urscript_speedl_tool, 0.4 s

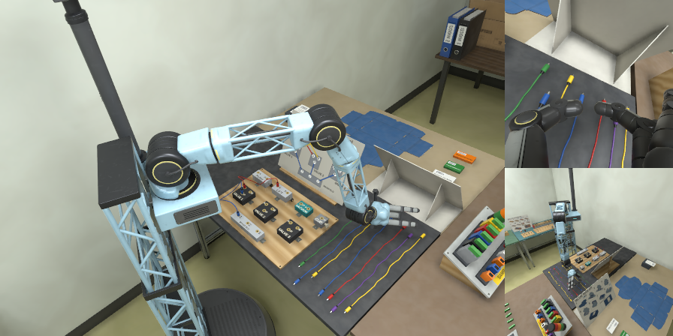R 466 1307 1111, 61 63 48, 77 -33 -55, 17, tips 0 -22 158, 30 124 157, 0 19 160, -30 121 160. Camera 1393, -7 66 75, 99 11 0

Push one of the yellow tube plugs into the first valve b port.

speedl(in_tool([0.007, -0.100, 0.151, -0.12, -0.07, 0.60]), a=5)
rq_move(226)
set_thumb([0.000, 0.000, 0.000])
set_index([0.000, 0.000, 0.000])
set_middle([0.000, 0.000, 0.000])
set_ring([0.000, 0.000, 0.000])
